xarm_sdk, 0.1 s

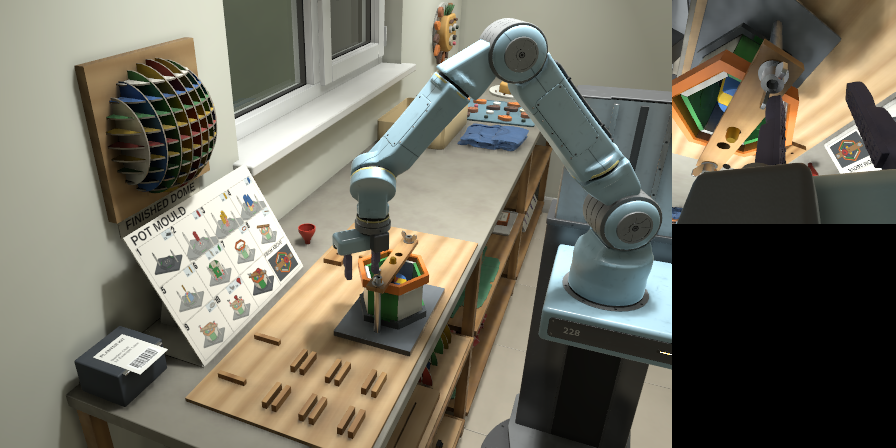R 293 -433 171, 0 0 -100, 72 -70 0, 46. Base. Camera 1232 -65 784, -80 -38 -45, -42 91 -2
arm.set_servo_cartesian([292.7, -433.3, 171.2, 179.9, 0.0, 45.7])
arm.set_gripper_position(541)
base.move(0.0, 0.0, 0.0)

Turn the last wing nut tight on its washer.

arm.set_servo_cartesian([290.8, -412.4, 171.2, 179.9, 0.0, 47.7])
base.move(-0.2, 0.0, 0.0)
